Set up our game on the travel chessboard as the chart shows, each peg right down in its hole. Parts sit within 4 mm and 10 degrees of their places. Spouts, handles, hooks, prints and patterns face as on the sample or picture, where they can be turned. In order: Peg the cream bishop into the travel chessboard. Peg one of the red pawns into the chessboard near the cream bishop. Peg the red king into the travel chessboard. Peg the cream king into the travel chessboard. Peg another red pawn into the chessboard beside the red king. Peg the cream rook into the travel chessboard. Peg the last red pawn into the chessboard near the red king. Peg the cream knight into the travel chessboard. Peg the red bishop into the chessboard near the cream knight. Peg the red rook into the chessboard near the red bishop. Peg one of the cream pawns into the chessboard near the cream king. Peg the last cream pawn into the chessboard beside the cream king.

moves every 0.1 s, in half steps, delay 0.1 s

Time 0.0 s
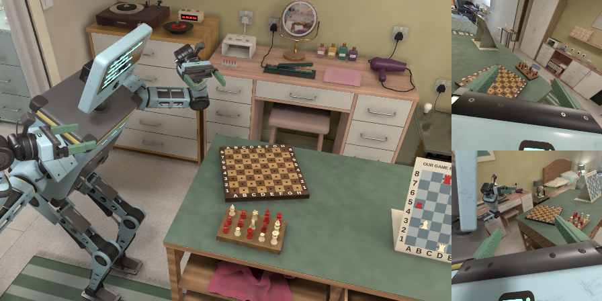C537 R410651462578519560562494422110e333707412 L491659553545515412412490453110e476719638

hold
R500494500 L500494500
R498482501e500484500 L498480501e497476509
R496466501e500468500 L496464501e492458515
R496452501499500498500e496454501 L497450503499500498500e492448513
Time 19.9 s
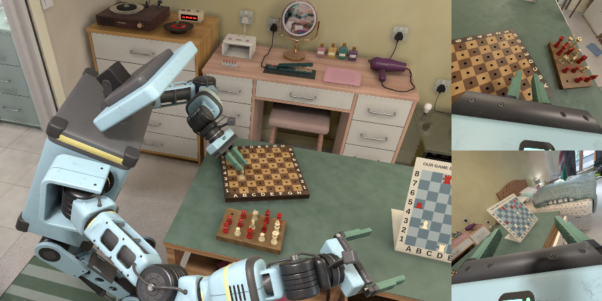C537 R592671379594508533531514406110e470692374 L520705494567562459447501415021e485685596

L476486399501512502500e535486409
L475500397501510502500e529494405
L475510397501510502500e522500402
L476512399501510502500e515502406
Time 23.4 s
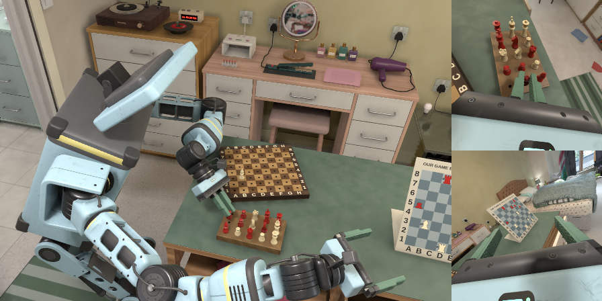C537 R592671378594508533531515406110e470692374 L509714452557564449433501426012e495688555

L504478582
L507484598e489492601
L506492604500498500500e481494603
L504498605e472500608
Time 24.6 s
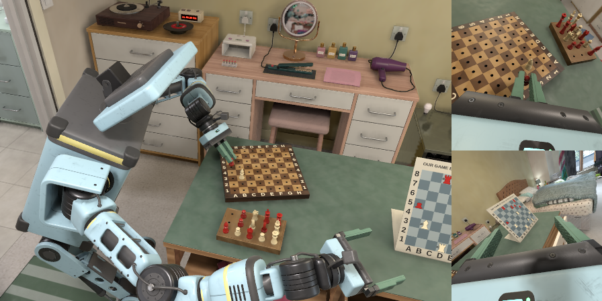C537 R592671379594508533532514406110e470692374 L513712515558564450434501425012e468686618

L502518516
L502514506
L501508502
hold
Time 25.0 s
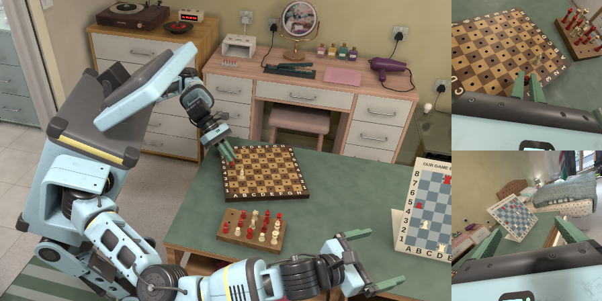C537 R592671379594508533531515406110e470692374 L513715517558565450434501425012e466688620

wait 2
L500502500
L500506500
L498508501
L498510501
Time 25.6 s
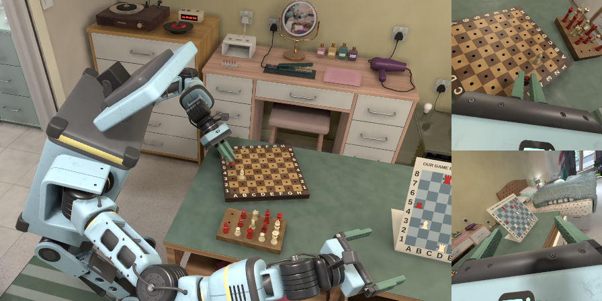C537 R592671379594508533531515406110e470692374 L513716517558565450434501425012e466688620

L500510500
L500510500
L500510500
L501510502
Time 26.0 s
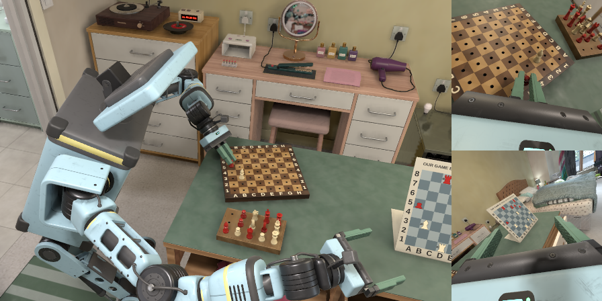C537 R592671379594508533531515406110e470692374 L513718517558564450434501425012e465690620

L501510502
L500510500
L500512500
L501516502
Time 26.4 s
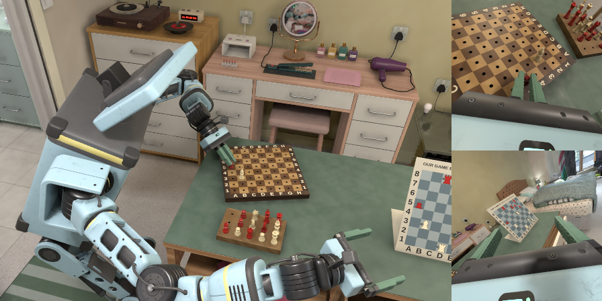C537 R592671379594508533531514406110e470692374 L513719517558564450434501425012e465690620

L501518502
hold
hold
L500510500
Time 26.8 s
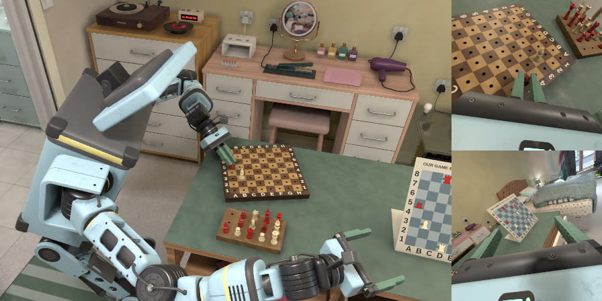C537 R592671378594508533531515406110e470692374 L513719517559563449434501425012e464691621

L500504500503498503510
L500502500503500503508
L502498499e502488501
L500498500500500500500
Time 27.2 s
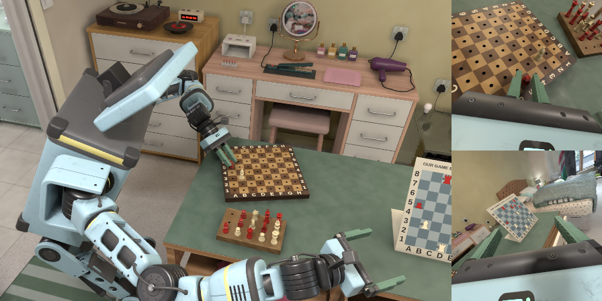C537 R592671379594508533532515406110e470692374 L513719517558565450434501425020e465690620

L500496500
L500486500
L503472495
L507456481500502500500
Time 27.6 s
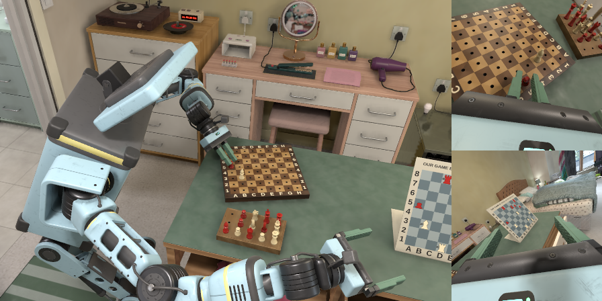C537 R592671379594508533532514406110e470692374 L513716517558565451434501425020e466688620

L516444462498504499500
L525448435498508499500
L533458412499510498500e567476427
L539470402499510498500e566480417
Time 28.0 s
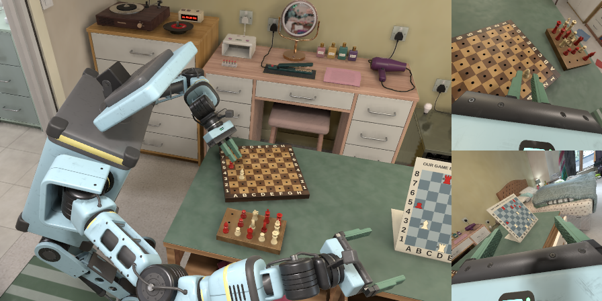C537 R592671379594508533531514406110e470692374 L518705503556564447430501428020e477683609

L540480399498512499500e557490413
L540488397498512499500e550496411
L540492397498512499505e544498411
L540496397497512497500e537500409
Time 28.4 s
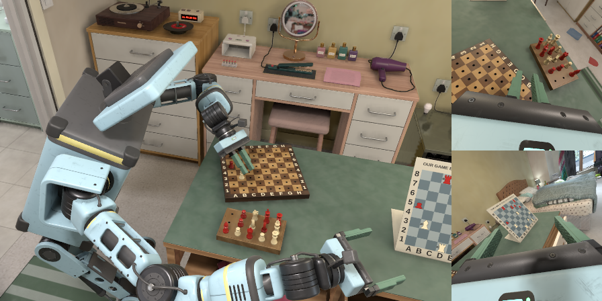C537 R592671379594508533531515406110e470692374 L527702480551563441424501435025e489681589

L540498397497512497500e530500408
L539502402497512497500e523502412
L535504411498510499500
L529508427498508499500
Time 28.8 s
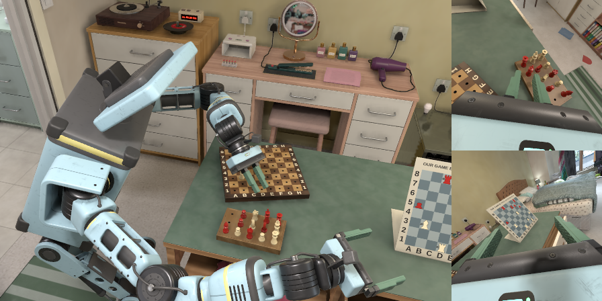C537 R592671379594508533531515406110e470692374 L535702458546562436419501442025e494681569

L524512445498506499500
L514516469
L507518488499502498500
L501514498
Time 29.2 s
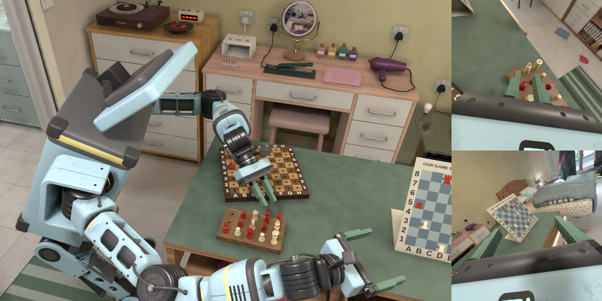C537 R592671378594508533531515406110e470692374 L538705450545561435417501444025e495683562

L500506500
L500502500
hold
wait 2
L500514500
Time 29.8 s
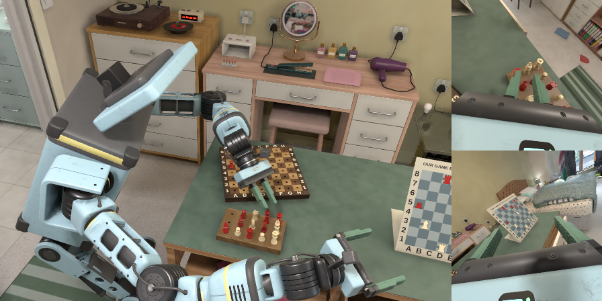C537 R592671379594508533531515406110e470692374 L538706450545561434417501445025e495684561

L498528499
L498536499
L500538500
L500532500
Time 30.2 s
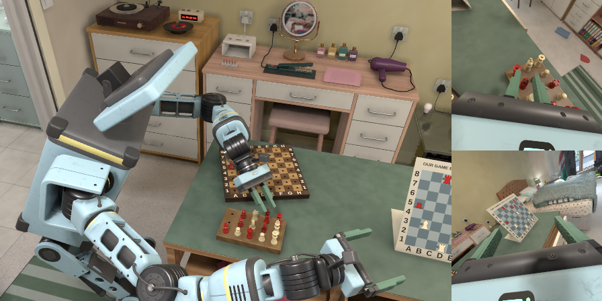C537 R592671379594508533531515406110e470692374 L538712450545561434417501445025e495688562

L500520500
L500510500
hold
hold
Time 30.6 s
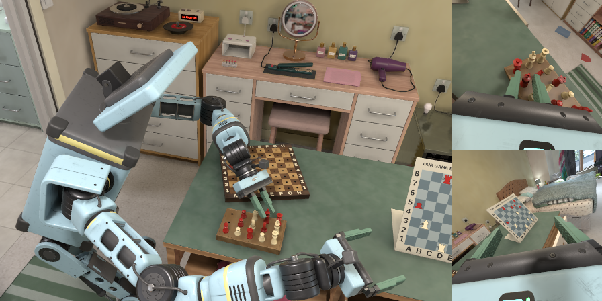C537 R592671379594508533531515406110e470692374 L538716450545561434417501445025e494690562

L500500500502500501475
hold
L500498500500500500500
L500500500
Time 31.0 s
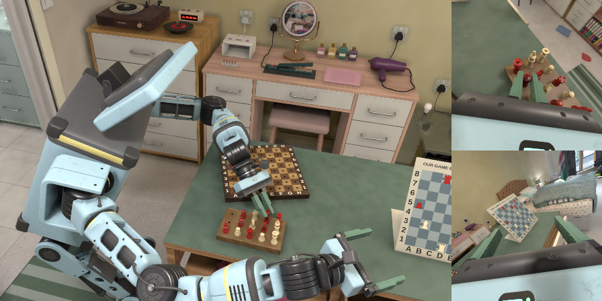C537 R592671379594508533531515406110e470692374 L538716450544562435417501445016e494690561

hold
hold
hold
L500488500
L501474502500498500500e502478501
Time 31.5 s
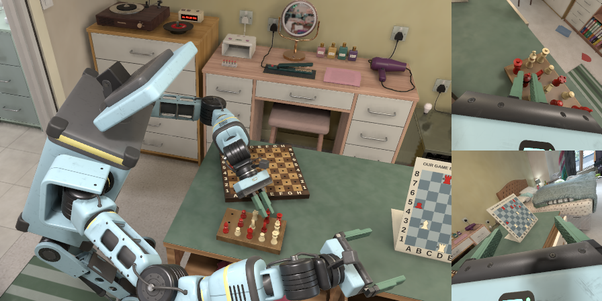C537 R592671379594508533531515406110e470692374 L538716450544561435417501445015e494689561

L503468512500494500500
L505468526500488500500
L511472545500480500500
L513478563500472500500
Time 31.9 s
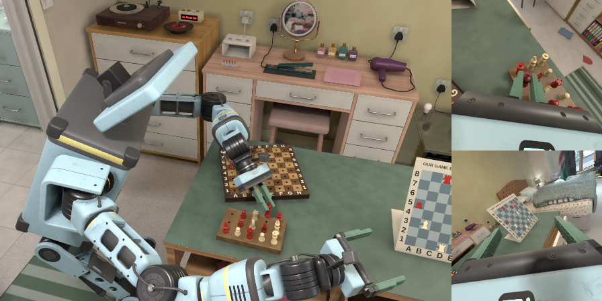C537 R592671379594508533531515406110e470692374 L539709454549561438421501439015e495685565

L514486573500468500500
L517490576500464500500
L518494578501462502500e494490537
L516496581501464502500
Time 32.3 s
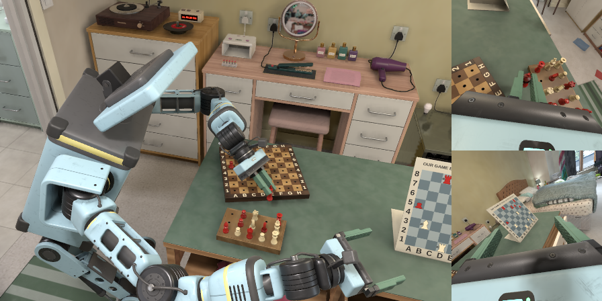C537 R592671379594508533532515406110e470692374 L542706470563561452439501421015e493684574

L516498581500464500500
L518498580500462500500
L518500578501464502500
L516500579501464502500e492492525
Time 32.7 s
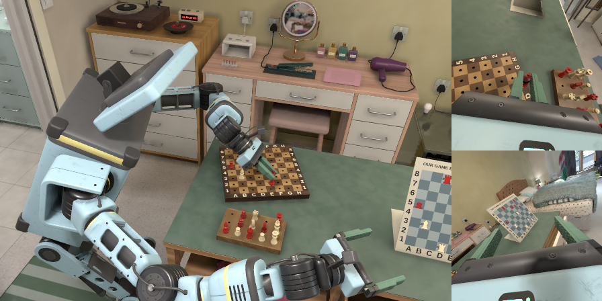C537 R592671379594508533532515406110e470692374 L546705488574561471464500407015e492684581

L516500581500462500500e492492525
L516500581502464499500e492496523
L516502581502464499500e492498523
L516502581500462500500
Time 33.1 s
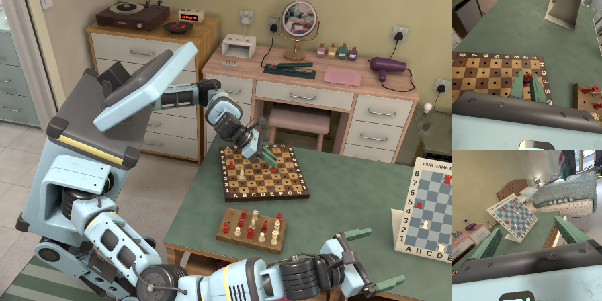C537 R592671379594508533532515406110e470692374 L550705504579561490487500401015e490683585

L516504581500462500500
L516502581500464500500
L514504581500464500500
L514504579500462500500
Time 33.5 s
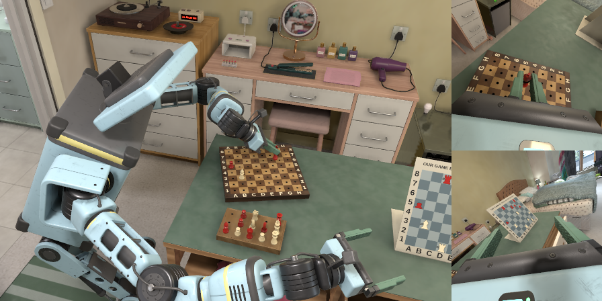C537 R592671379594508533532515406110e470692374 L554706524578560515519499402015e488683590

L515506575500464500500e495488512
L513508569500468500500e495474512
L510508557500474500500e495480512
L508512543500480500500e498486507
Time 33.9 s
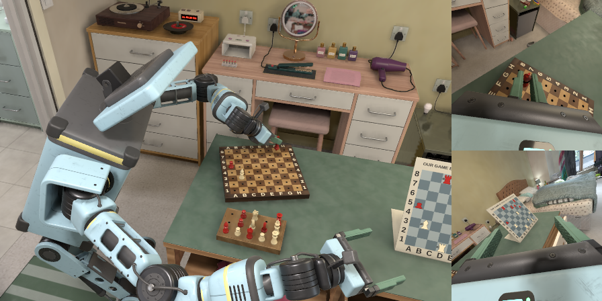C537 R592671379594508533531514406110e470692374 L557707540572560534544499410015e487680593

L506514527500488500500e499488502
L502514514501494502500e497492505
L500508506e500496500
L500508500e500502500
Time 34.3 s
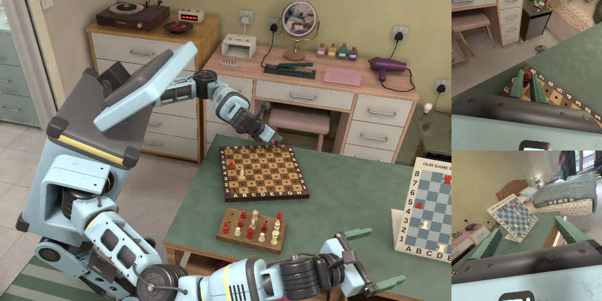C537 R592671379594508533531515406110e470692374 L558710545569561540551499414015e487678594

hold
hold
hold
L500500500
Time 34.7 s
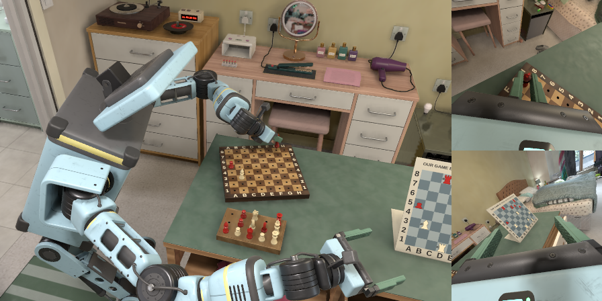C537 R592671379594508533531515406110e470692374 L558710545569561540551499414015e487678594

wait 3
L500504500
L500508500
L500508500
L502508499
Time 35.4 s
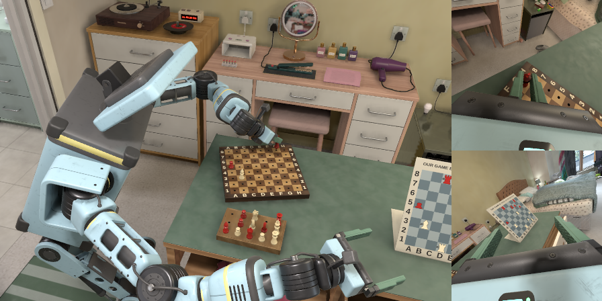C537 R592671379594508533531515406110e470692374 L558712545569561540551499414015e487679594

L500510500
L500510500
L500510500
L500512500
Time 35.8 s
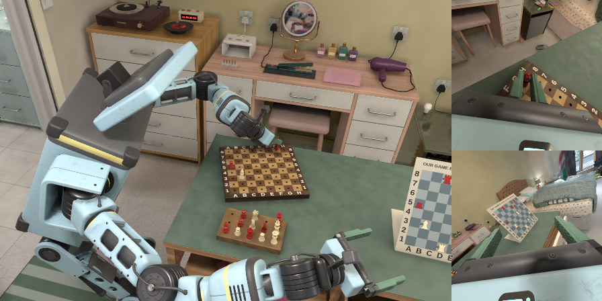C537 R592671379594508533531515406110e470692374 L558714545569561540551499414015e487680594

L500514500
L501514502
L501514502
L501514502
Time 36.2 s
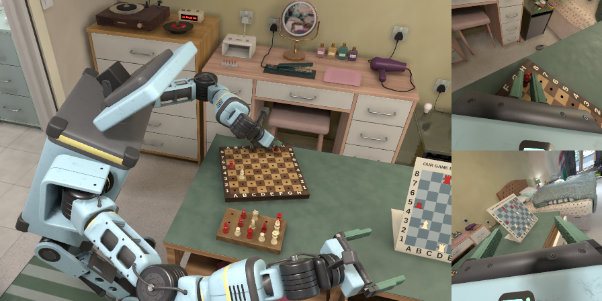C537 R592671378594508533531515406110e470692374 L558715545569560540551499414015e487681594

hold
hold
L501508502
L501504502499500502510
L501502502499500502507
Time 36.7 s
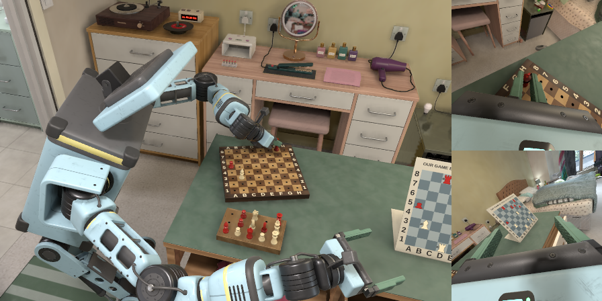C537 R592671379594508533531515406110e470692374 L558715545569560540551499414016e487681594

hold
hold
L500496500
L500486500
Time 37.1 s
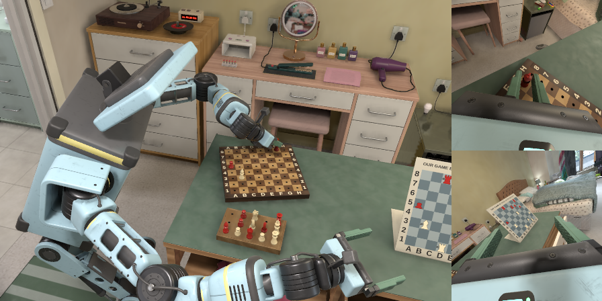C537 R592671379594508533532515406110e470692374 L558715545569561540551499414022e487681594

L500474500
L499462498
L501456496
L499458482500504500500
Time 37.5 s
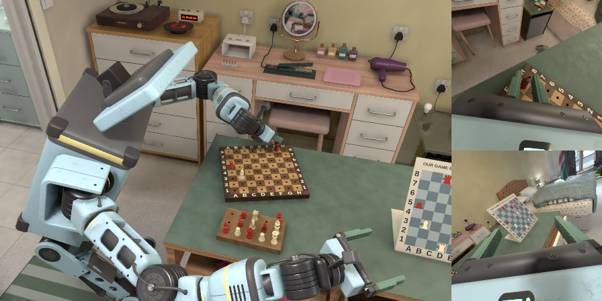C537 R592671379594508533531514406110e470692374 L558707545569561540551499414022e487678593

L496468464500510500500
L495476437501518498500e510484476
L492478413501524498500e514480463
L488484399499528498500
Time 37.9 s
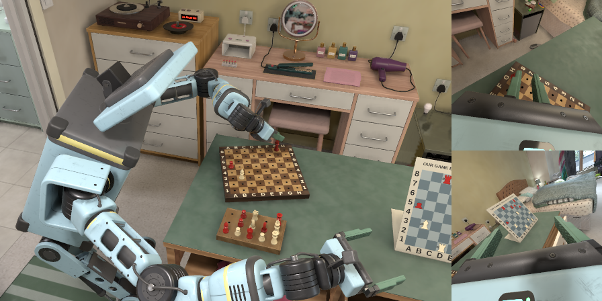C537 R592671379594508533531514406110e470692374 L556701532574560532540500408022e489674588

L489488393499532498500
L488492391502532499500
L488492389501532498504
L488494389499532498500
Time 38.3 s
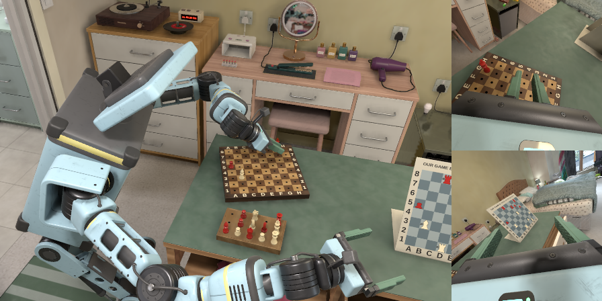C537 R592671379594508533531515406110e470692374 L554699508580559513517500401026e492673577

L488498389499532498500e510496447
L488498389499532498500e508492446
L488498391499532498500
L488500391499532498500
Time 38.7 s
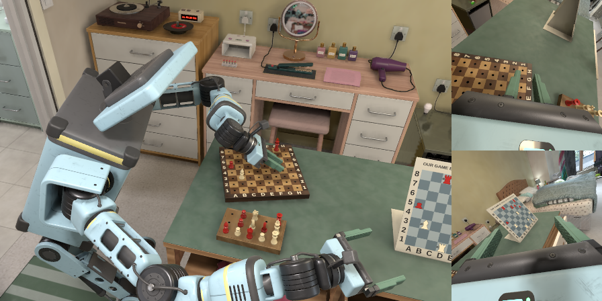C537 R592671379594508533531514406110e470692374 L551699483581558494492500400026e494672564

L486502390499532498500
L486502390499532498500
L486504392499530498500
L488506397499530498500e496504441
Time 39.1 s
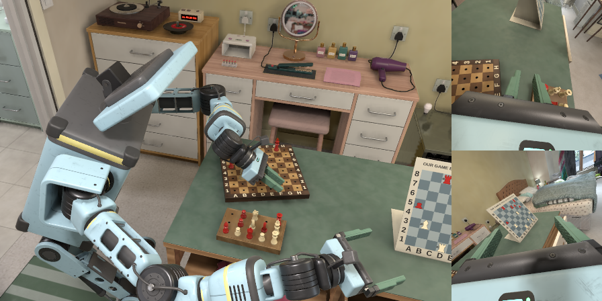C537 R592671379594508533531515406110e470692374 L547699459578557475469501405026e495674550

L490510405499528498500e494504448
L490516422498524499500e494510456
L492520442498518499500
L497522468499510498500
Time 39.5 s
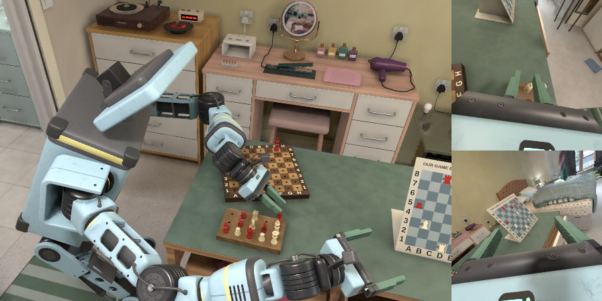C537 R592670378594508533531514406110e470692374 L545703441573556461452500412026e493676540

L499520488
L499512498
L500508500
L500504500
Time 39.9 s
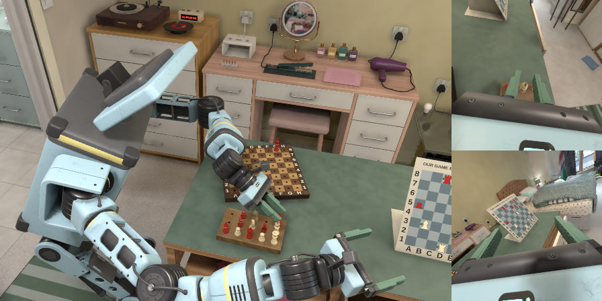C537 R592671379594508533531515406110e470692374 L545706439572556460451501413026e493678539

hold
hold
L498512499
L496526495501502502500
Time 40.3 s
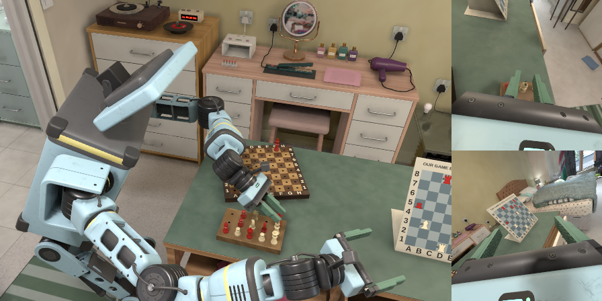C537 R592671379594508533531515406110e470692374 L545707439572556460451501413026e493678539

L497536497
L500540500500500500500
L500534500
L500520500
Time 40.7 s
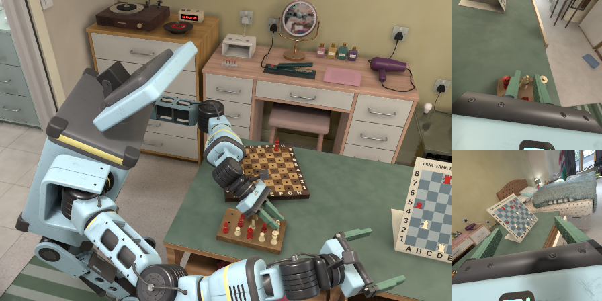C537 R592671379594508533531515406110e470692374 L545714439572557459450500413026e493682538

L500510500
hold
L500500500
L500500500500500500474
hold
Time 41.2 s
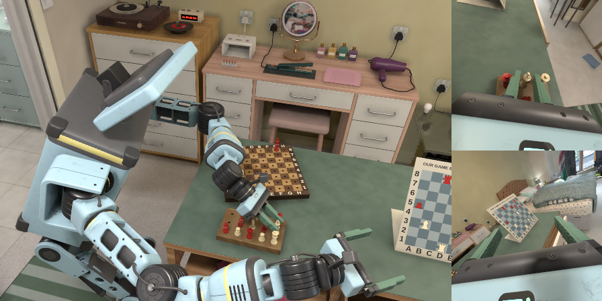C537 R592671379594508533531515406110e470692374 L545716439572556459450500413026e493684538

hold
hold
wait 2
L500488500
L500474500
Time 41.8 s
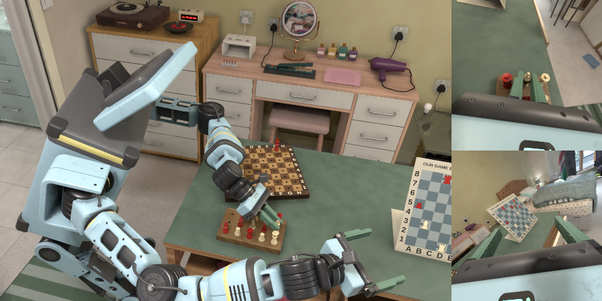C537 R592671379594508533531515406110e470692374 L545716439572557459450500413015e493683538

L501454504
L502440508500498500500
L508432521500494500500e501458512
L513438538500490500500e503458524
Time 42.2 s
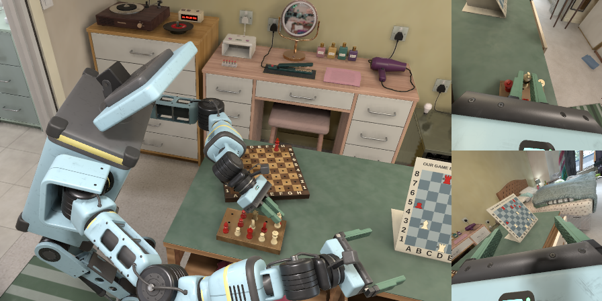C537 R592671379594508533531515406110e470692374 L545706440572556460451500413015e493679539

L521452559500486500500
L525472576500482500500
L531494589500478500500
L533512595500476500500
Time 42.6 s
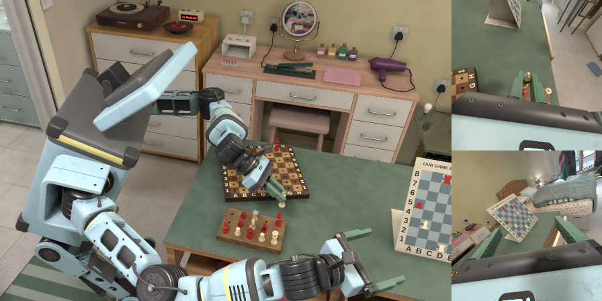C537 R592671379594508533532515406110e470692374 L550696454577556469462500407015e494672550

L533524597500476500500
L533530597500476500500
L529532589501478502500e499510550
L527532582500480500500e498508544
